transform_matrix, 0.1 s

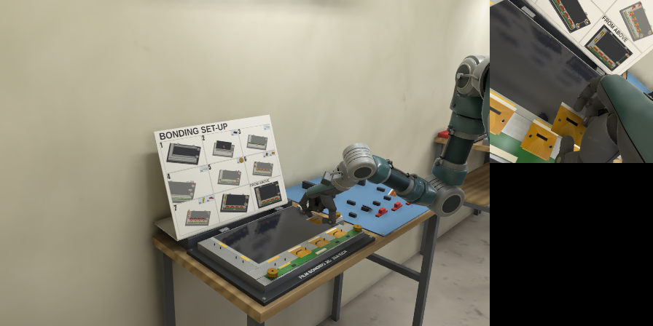R 440 -200 80, -1 0 -100, 63 -78 -1, 21, tips 16 21 106, 17 71 107, 6 43 70, -10 41 62, -21 39 56. Base. Camera 693 796 565, -5 -95 -30, -100 5 1
matrix: 0.778 0.628 -0.007 0.440 0.628 -0.778 0.001 -0.200 -0.004 -0.005 -1.000 0.080; gripper: 0.021; thumb: 0.016 0.021 0.106; index: 0.017 0.071 0.107; middle: 0.006 0.043 0.070; ring: -0.010 0.041 0.062; little: -0.021 0.039 0.056
base: 0.000 0.000 0.000

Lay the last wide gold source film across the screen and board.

matrix: 0.777 0.629 -0.003 0.481 0.629 -0.777 0.006 -0.161 0.002 -0.007 -1.000 0.080; gripper: 0.020; index: 0.017 0.070 0.107; little: -0.021 0.039 0.057
